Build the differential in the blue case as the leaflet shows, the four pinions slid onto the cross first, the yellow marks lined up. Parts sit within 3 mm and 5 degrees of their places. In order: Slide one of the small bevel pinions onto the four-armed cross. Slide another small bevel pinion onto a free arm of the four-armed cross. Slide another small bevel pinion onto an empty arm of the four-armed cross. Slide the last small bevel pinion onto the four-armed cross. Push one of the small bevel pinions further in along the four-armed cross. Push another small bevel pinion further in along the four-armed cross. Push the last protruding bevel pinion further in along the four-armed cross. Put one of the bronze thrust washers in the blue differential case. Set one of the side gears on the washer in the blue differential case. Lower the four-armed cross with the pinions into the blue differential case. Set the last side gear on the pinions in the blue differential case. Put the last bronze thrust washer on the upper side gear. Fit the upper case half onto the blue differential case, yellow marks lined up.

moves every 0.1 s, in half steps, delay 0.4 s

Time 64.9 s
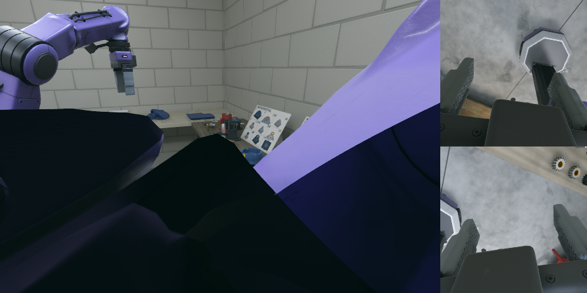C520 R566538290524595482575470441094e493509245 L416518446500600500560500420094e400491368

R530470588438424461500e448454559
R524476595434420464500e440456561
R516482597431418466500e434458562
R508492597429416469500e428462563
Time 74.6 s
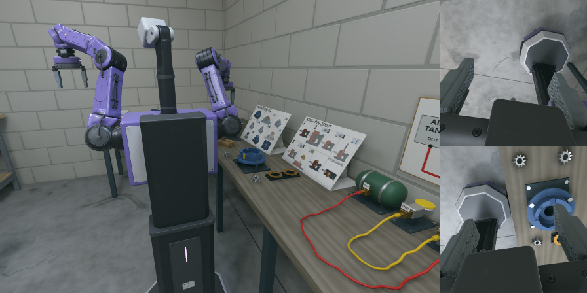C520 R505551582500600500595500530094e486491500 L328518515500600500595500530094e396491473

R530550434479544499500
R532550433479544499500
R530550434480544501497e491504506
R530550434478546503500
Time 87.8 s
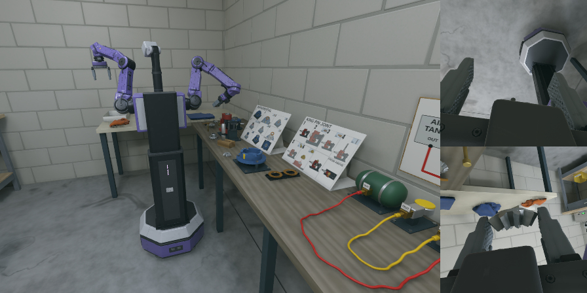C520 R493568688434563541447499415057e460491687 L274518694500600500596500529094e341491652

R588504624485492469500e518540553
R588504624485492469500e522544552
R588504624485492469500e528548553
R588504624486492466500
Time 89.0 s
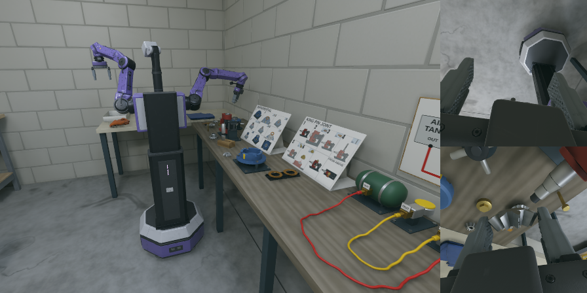C520 R534571747473596510460499408057e471512712 L274518694500600500596500529094e341491652

R506558499495496485500
hold
R502508498
hold
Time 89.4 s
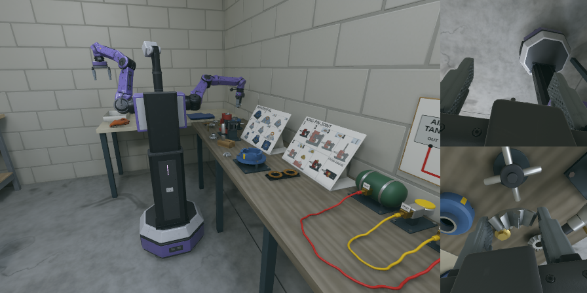C520 R543586759493600502465500406057e471526721 L274518694500600500596500529094e341491652

hold
hold
R511512495497500488500
R523526491493500479500
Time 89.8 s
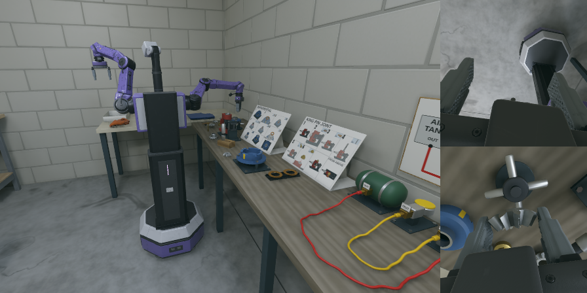C520 R544593759500600500466500406057e467531724 L274518694500600500596500529094e341491652

R536542486489498468500
R543550482485498460500
R549554479484498456500e459584528
R550554478484498455500
R550554478485498454500
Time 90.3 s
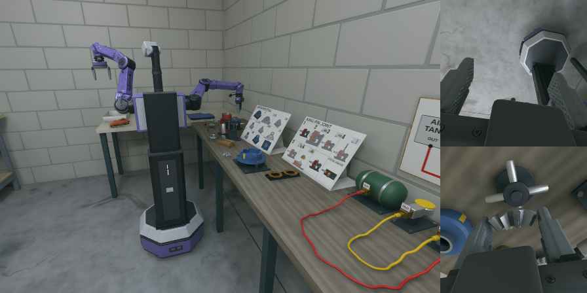C520 R545595758504600499466500406057e466533725 L274518694500600500596500529094e341491652

R550554478485498454500
R547558481486498458500
R539564483487498462500
R523580491489498472500e483590496
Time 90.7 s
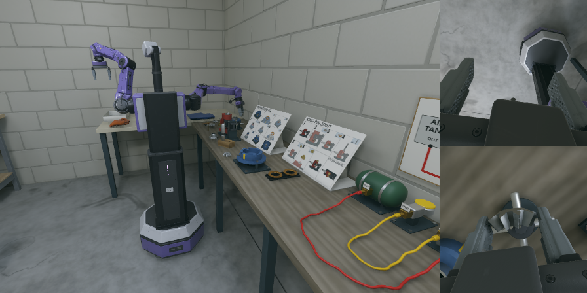C520 R553604755527596491467500406057e460545729 L274518694500600500596500529094e341491652

R503590497e484576493
R486572503e480554492
R475540508
R469514509
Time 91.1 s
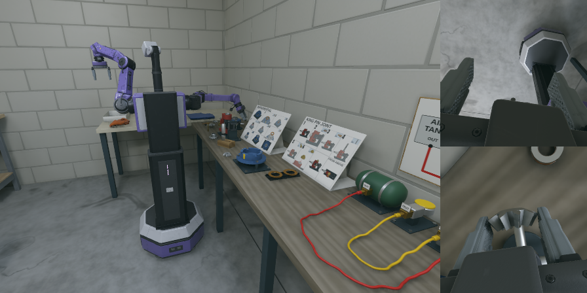C520 R561614752549586484468500405057e456560731 L274518694500600500596500529094e341491652

R471502509
R475498508
R483498506
R489498505
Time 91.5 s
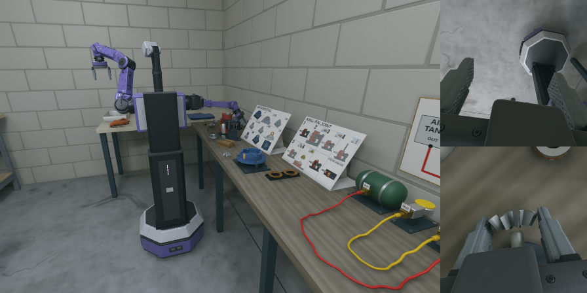C520 R560626752555582482469500405057e453570730 L274518694500600500596500529094e341491652

hold
hold
hold
R500500500500500500510
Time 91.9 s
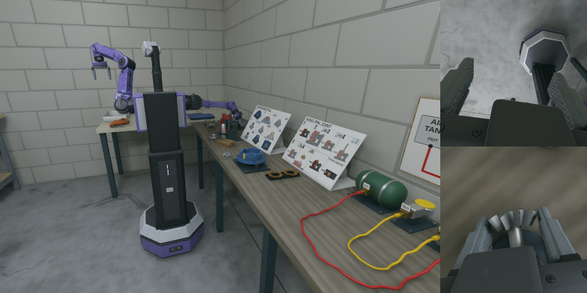C520 R556626753555582482469500405057e449570730 L274518694500600500596500529094e341491652

R500500500500500500505
hold
hold
R500494500
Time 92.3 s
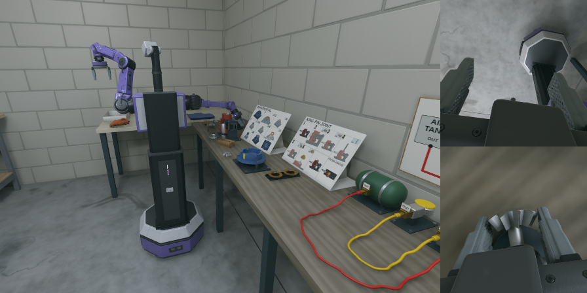C520 R555626754555582482469500405057e449570730 L274518694500600500596500529094e341491652

R500474500
R500450498
R498424492502496502500e489460505
R498406482504492507500e489442505
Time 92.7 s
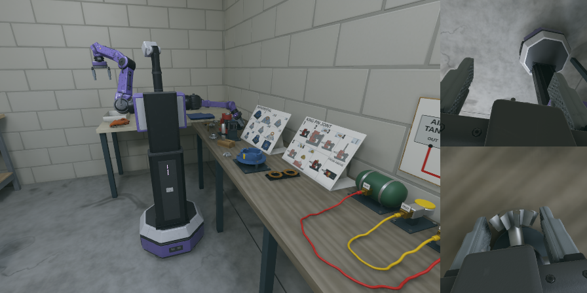C520 R555626754555582482469500405062e449570730 L274518694500600500596500529094e341491652

R496392464505484515500e488422503
R492386448505478523503
R492382436506472527500
R490386428505470532500e517380486
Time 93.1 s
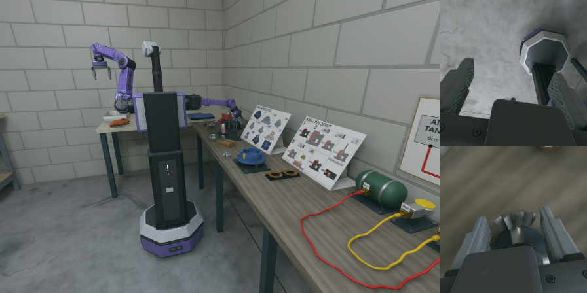C520 R555620753555582482469500405062e448566730 L274518694500600500596500529094e341491652

R491392422503468532500e528388479
R489402414504468534500e535392472
R489418404502468534500e540402468
R488434394499468533504e545412465
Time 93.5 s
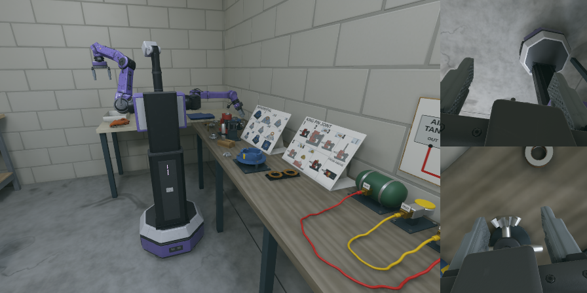C520 R554602747547588491480500402065e447551730 L274518694500600500596500529094e341491652

R488452384497468533500e549426464
R486468376497468533500e555436463
R486484366495468534500e559448464
R485494360493468532503e564460465
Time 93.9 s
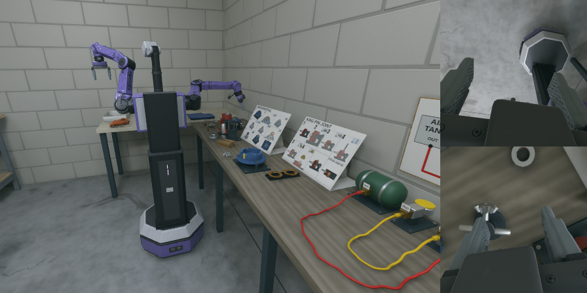C520 R553585733531595500498501400065e452532726 L274518694500600500596500529094e341491652

R486498356491468533500e568470466
R485500354489468533500e571478468
R487500353489468531500e575488469
R487500351486468530500e575496469
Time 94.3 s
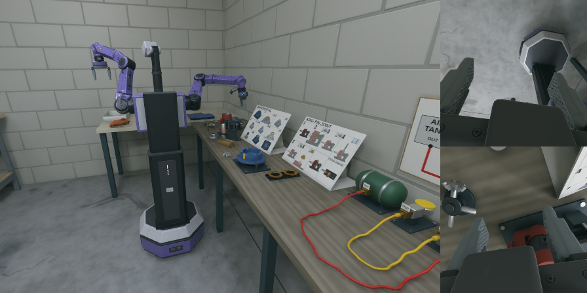C520 R551578713513599503517501401069e460521720 L274518694500600500596500529094e341491652

R487500351486468530500e573506471
R486498349484468530504e575514471
R488496349482468529500e574522473
R488496349481468527500e572528473
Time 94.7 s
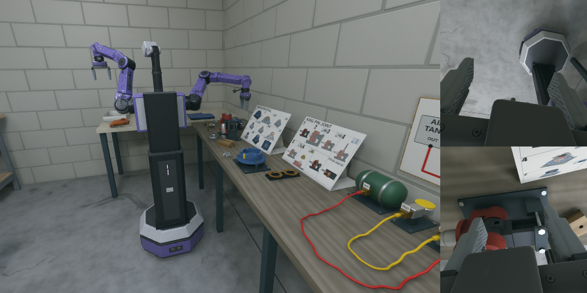C520 R549578689494600499535501406072e472516715 L274518694500600500596500529094e341491652

R490496348479468525500e570536476
R490498348477468526500e570542476
R493504352477468524500e566550477
R494514358475466524504
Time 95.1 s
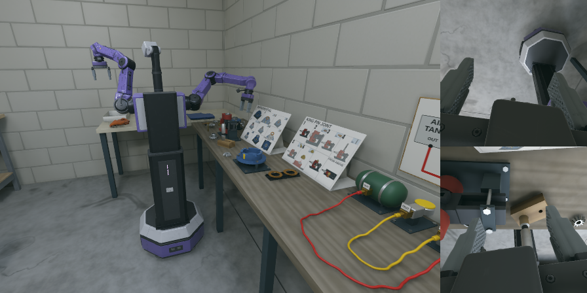C520 R547578664479597489552501414076e484518710 L274518694500600500596500529094e340492652

R495530368474466522500
R494546376472466521500
R497564388471466519500
R497582398471466519500
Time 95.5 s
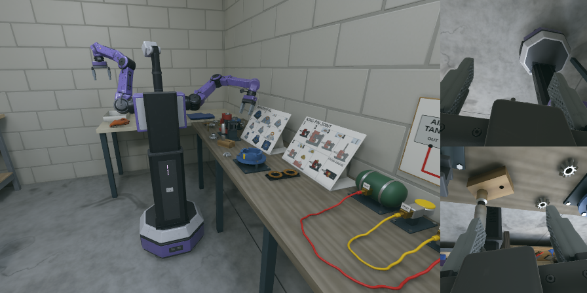C520 R545578640468591473566501425076e496524705 L274518694500600500596500529094e341491652

R500598408471466517500
R501610416469466515504
R504616419468466513500
R505616423470466511500
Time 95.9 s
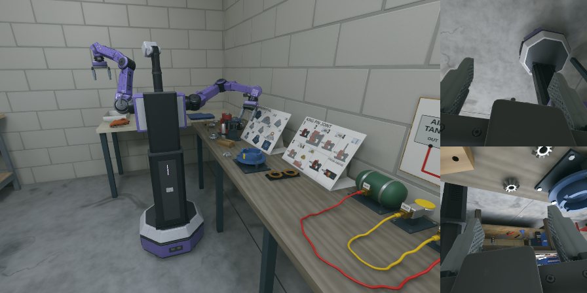C520 R544585619464582455579501439080e504533702 L274518694500600500596500529094e340492652

R506602435474470510500
R505580450479476507500
R506550470
hold
